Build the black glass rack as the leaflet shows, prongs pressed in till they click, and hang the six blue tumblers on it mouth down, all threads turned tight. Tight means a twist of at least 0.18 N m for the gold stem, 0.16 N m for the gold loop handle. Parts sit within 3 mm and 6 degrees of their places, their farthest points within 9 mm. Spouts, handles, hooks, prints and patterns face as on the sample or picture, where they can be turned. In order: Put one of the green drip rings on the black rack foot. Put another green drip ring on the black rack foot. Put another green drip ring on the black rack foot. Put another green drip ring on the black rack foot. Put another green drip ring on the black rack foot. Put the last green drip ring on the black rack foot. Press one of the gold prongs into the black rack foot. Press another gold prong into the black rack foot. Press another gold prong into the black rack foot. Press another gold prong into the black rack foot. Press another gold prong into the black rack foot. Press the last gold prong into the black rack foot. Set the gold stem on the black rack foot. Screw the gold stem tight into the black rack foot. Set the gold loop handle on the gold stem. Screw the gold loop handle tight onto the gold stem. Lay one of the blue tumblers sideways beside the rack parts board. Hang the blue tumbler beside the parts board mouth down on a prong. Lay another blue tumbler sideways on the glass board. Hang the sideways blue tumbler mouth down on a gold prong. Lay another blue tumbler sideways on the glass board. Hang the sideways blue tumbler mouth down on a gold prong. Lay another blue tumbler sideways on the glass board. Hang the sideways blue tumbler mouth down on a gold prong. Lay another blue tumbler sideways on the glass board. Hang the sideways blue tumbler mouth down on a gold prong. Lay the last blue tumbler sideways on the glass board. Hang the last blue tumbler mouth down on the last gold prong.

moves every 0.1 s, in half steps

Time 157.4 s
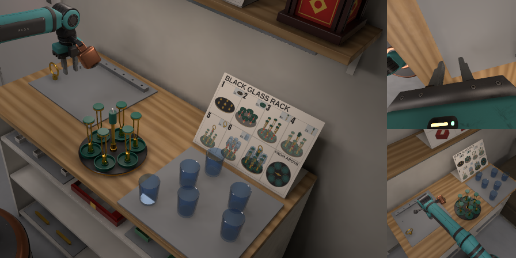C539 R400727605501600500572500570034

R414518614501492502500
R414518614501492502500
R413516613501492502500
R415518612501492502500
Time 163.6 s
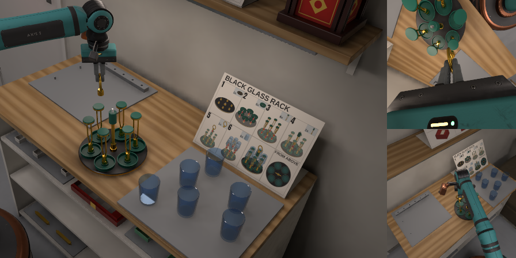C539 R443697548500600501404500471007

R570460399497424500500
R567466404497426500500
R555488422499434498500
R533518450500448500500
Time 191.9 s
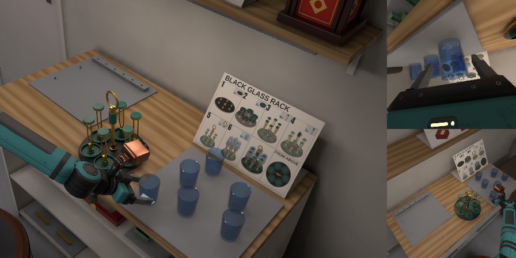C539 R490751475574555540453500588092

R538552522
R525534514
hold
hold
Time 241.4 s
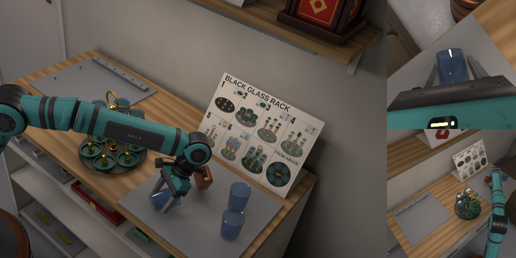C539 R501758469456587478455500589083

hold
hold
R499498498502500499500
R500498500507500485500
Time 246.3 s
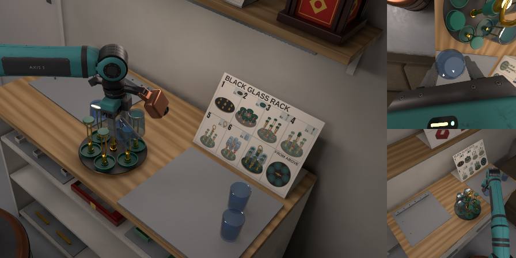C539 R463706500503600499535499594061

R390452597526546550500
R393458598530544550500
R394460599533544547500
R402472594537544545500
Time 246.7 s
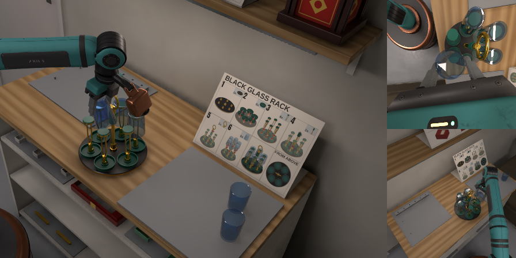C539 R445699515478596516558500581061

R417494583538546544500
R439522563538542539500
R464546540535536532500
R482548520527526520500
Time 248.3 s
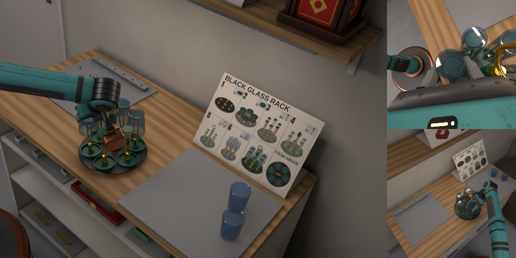C539 R434723527464579549581500559061

R498542497
R499524498
hold
hold
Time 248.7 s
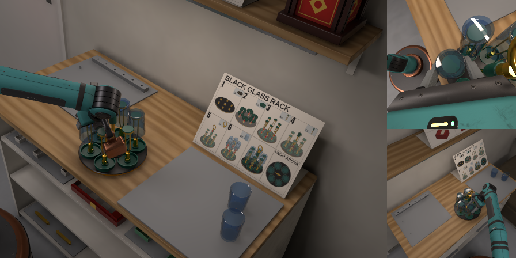C539 R434729527464579549581500559061

hold
R497500500500500500510
R497500500500500500508
hold
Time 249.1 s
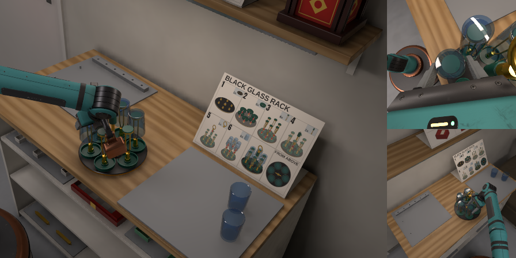C539 R434729527464579549581500559069

hold
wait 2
R505464489
R515434477499500498500
R540418450498500497500
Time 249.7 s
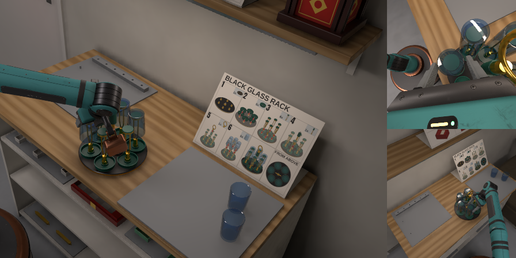C539 R435723525464579549581500559069

R566428427493500493500
R598456414480500485500
R619480411465498475500
R633502418453496465500
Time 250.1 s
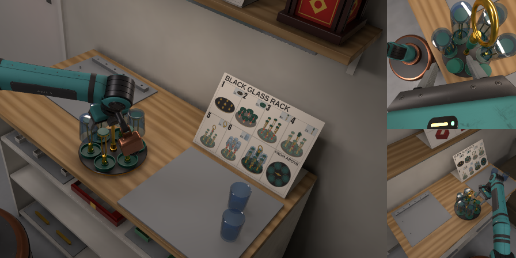C539 R451717512471587539580500559069

R641512422443494457500
R646518426440494454500
R650520428439492452523
R652520431441490451500
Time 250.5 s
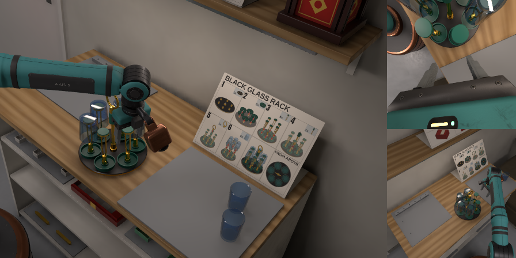C539 R475720500493599508578500562081

R652522434444488452500
R651522440447486452500
R652526444450482454500
R652528449453480455500
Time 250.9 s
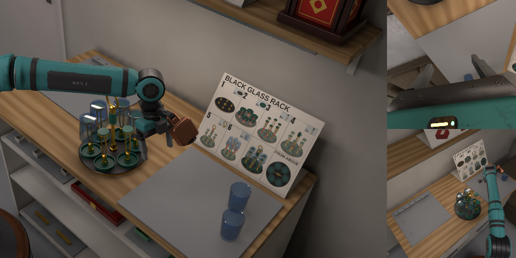C539 R500724491519596480573500568092

R653532453456478455500
R652536461459476456500
R651536464463474458500
R650540470466472458500
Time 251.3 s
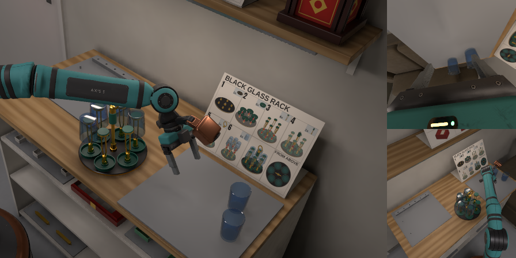C539 R525730484544582464564500577092

R648540471469472456500
R646546478472476456500
R639550482474482460500
R622548489479488466500
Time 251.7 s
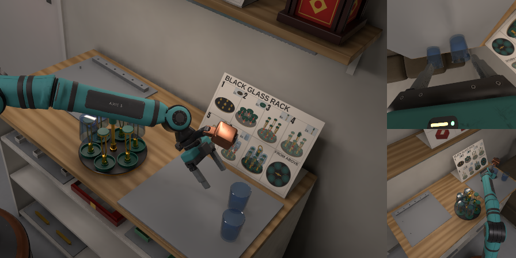C539 R548737480565564459554500584092

R599544494483494473500
R560528499489496481500
R530514501
R508500501
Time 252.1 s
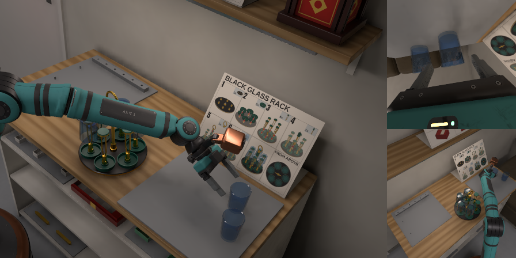C539 R559742480571555456552500585092

hold
hold
hold
R510516490
R524536483
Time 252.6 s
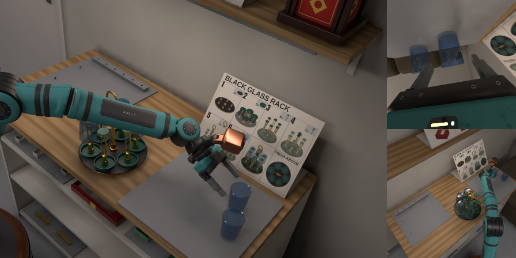C539 R560743479572554456552500585092

R538556473
R542560470
R541558471
R535550473
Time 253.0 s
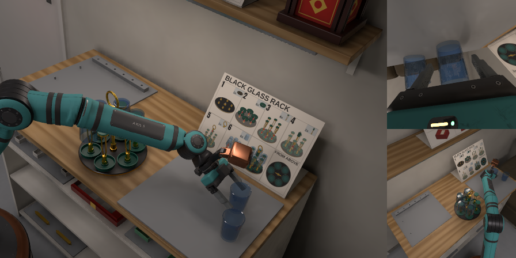C539 R567754475572555456552500585092

R523534484
hold
hold
hold
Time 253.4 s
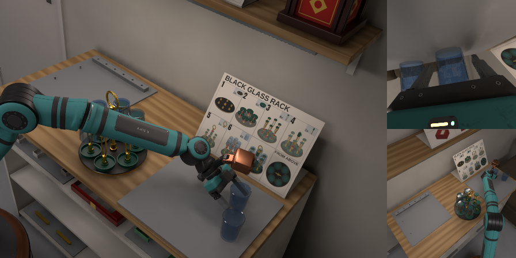C539 R569757473572554457552500585092

R499498498500502500460
R499498498500502500460
R497498500500500500460
R497496500500500500460
R494494499501500502490
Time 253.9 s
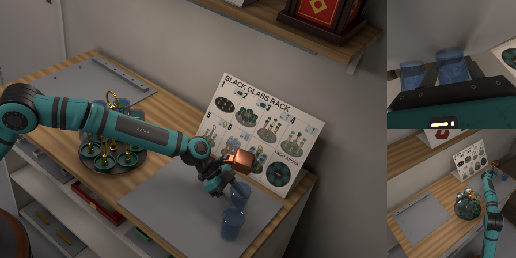C539 R569757473572554456552500585064

R479478498506500508490
R459462494513500518490
R427450490521502534500
R400452490532504549500
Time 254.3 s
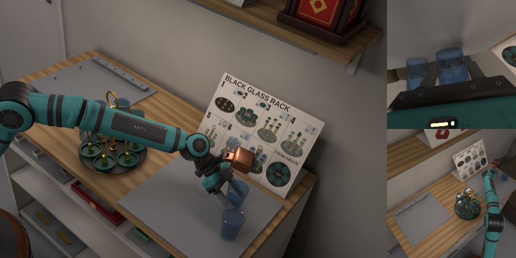C539 R564753473566562459553500585063

R381462491537502559500
R373468494541502562500
R372474495542500563500
R369480495542502563500
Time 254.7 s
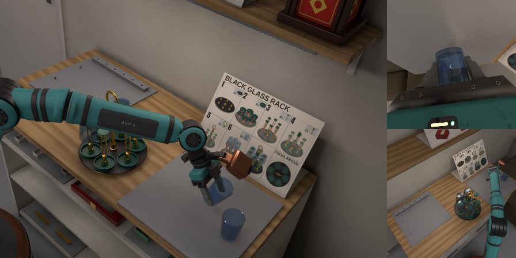C539 R545749471541587474554500584063

R370488496542502563500
R367496496542502563500
R369504495542502563500
R368510493542502563500
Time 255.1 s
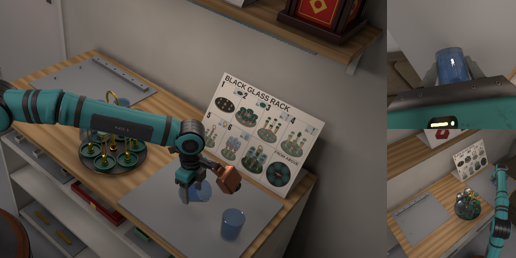C539 R524748470508600496555499583063

R368516493542502563500
R371520494542502563500
R388524494539502558500
R411528495534502552500
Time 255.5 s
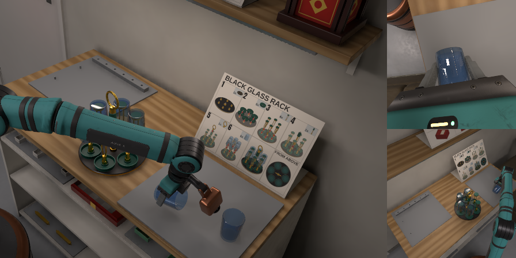C539 R504751470475595519556499583063

R443534496523502535500
R469536498513502522500
R484526499
R494516499
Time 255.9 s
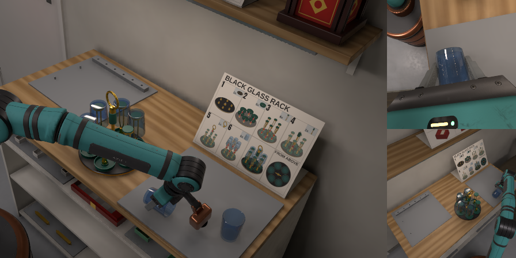C539 R497757469460587528557499582063

hold
R499498498
hold
hold
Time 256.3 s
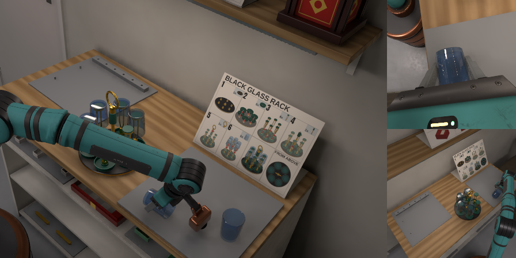C539 R497758469460587529557500582063

R497498500500500500525
hold
hold
hold
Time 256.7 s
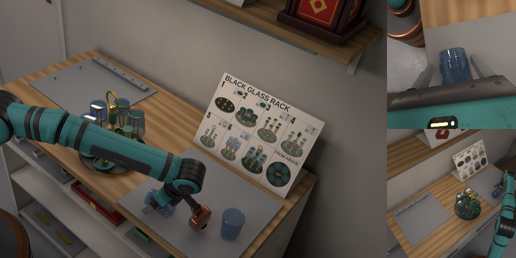C539 R497758469459587529557500582088

R499498498493500490500
R499498498482500474500
R499498498470500458500
R499496498462500446500
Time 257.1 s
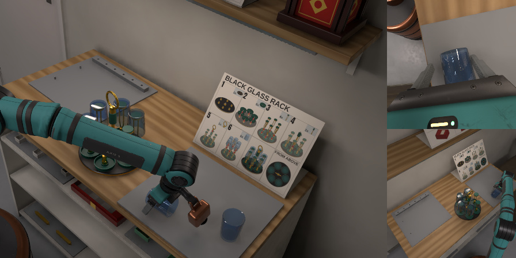C539 R497758469472594519557500582088

R500496497457500440500
R502496496457498435500
R500496497454498432500
R500494497454498432500
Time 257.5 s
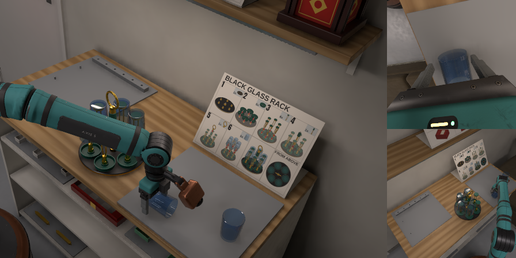C539 R498759469507600495557500582088

R500494497453500433500
R500494497454500435500
R500494497455500436500
R499492498459500438500
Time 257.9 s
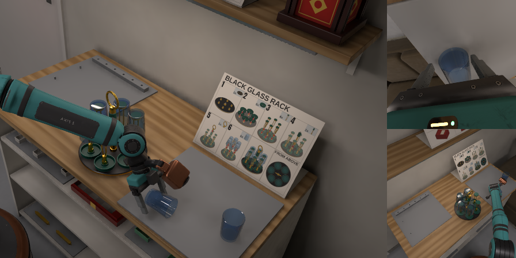C539 R498758468541587471558501582088

R498492501468498451500
R498494504481498469500
hold
hold
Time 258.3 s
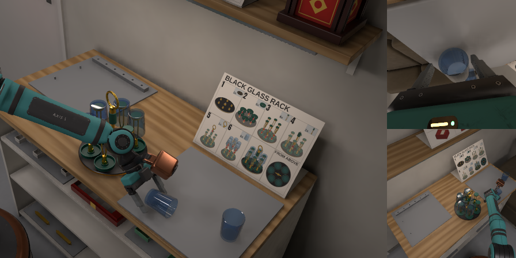C539 R498757468555574462557500582088

hold
R497498500
R498498501500500500490
R501498504
R504498509500500500460
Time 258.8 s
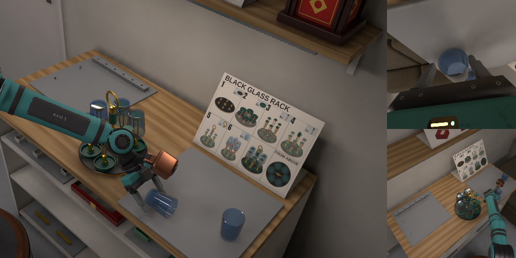C539 R498758469555574462557500582078

R506498508500500500460
R503498505500500500460
R501498502500500500490
R497492500503500500490
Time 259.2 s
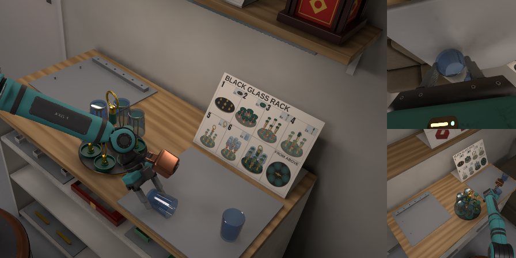C539 R499758470555574462557500582061

R497464500507502507490
R491432501513506515500
R476402512524512530500
R456390528533518543500
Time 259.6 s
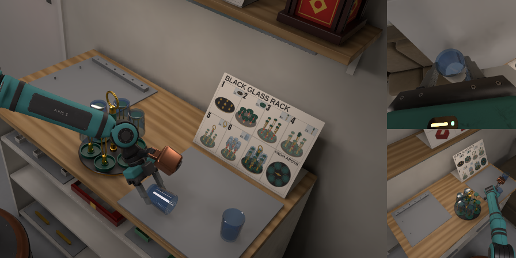C539 R498750470548580465560500580061

R434390552541520552500
R413394571546520555500
R401398582551520555500
R396400586553522553500
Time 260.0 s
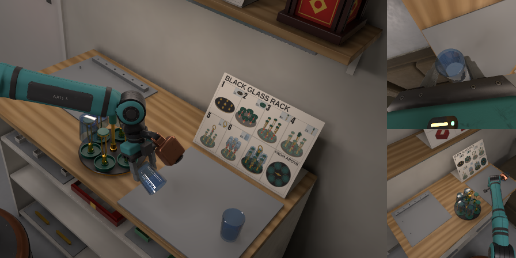C539 R487733480519597482569500573061

R395400587553522551500
R396400588555522550500
R396398588556522548500
R398394587558522547500
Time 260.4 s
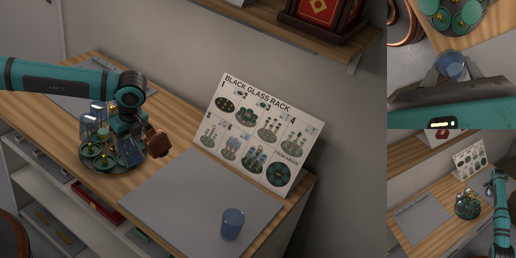C539 R470718494491599512577499564061

R400392588560522546500
R402396586560520543500
R412418580563520541500
R426450565562520539500
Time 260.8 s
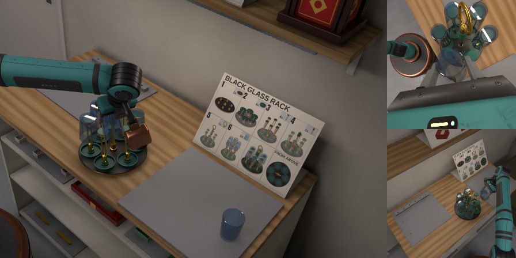C539 R455702508472585545584499554061

R451496545556520534500
R474530526546516526500
R488536511529512516500
hold
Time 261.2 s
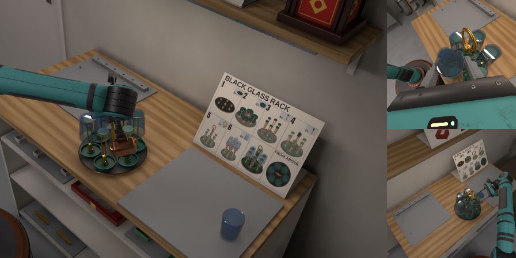C539 R449704514465564569589500546061

hold
hold
hold
hold
hold
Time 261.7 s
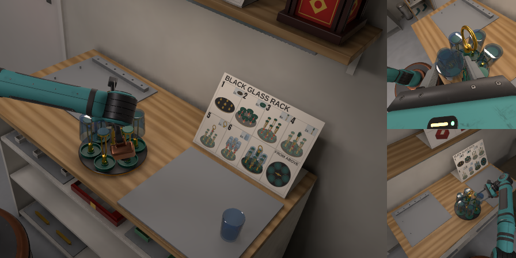C539 R449705514465562570590500544061

R499522498
R498550497
R498578497
R498590497
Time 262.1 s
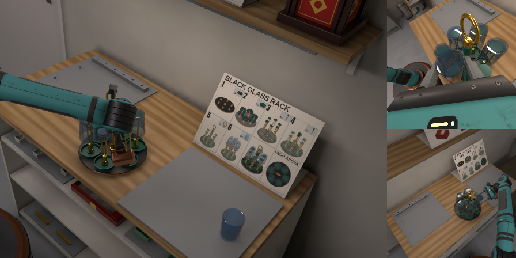C539 R449713514465562570590500545061

R499586498
R499574498
R497556500500500500500
R497542500
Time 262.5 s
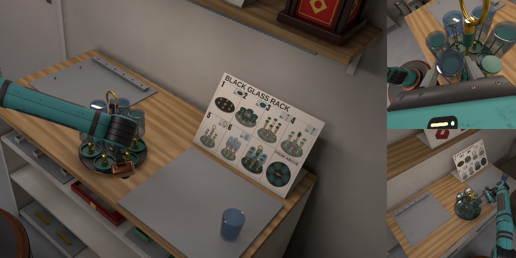C539 R449726514465562570590500545061

hold
R497510500
hold
hold
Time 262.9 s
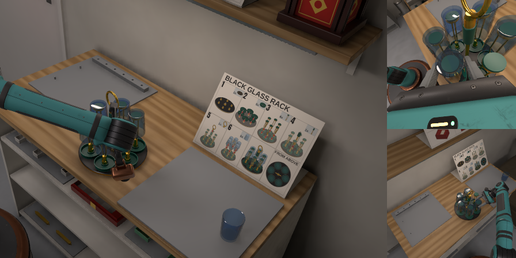C539 R449728514465562570590500545061

R499498498500500500510
R499498498500500500508
hold
R496498498
hold
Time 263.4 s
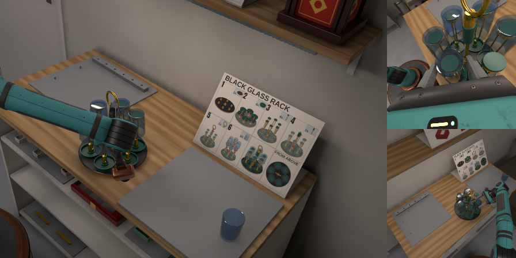C539 R449728514465562570590500545069

hold
hold
R503466490499500498500
R509438479495500496500
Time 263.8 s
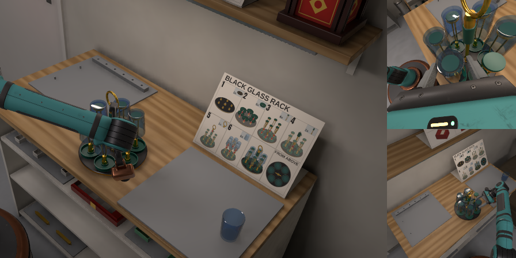C539 R449726513465562570590500545069

R527420462480496489500
R546428448465494481500
R578464437452492473500
R602502430444490469500
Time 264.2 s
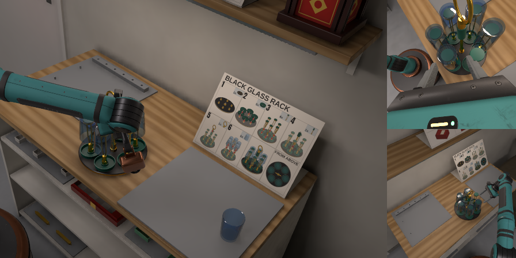C539 R458717505471578555588500547069

R619530426441490468500
R628542424440490467500
R629544423441490466500
R629544423442490463523
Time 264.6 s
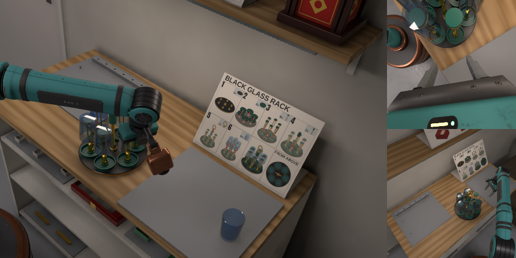C539 R479723493484595525585500552069

R631544422442490463500
R632540424443490462500
R632540424443490462500
R633538425442490460500
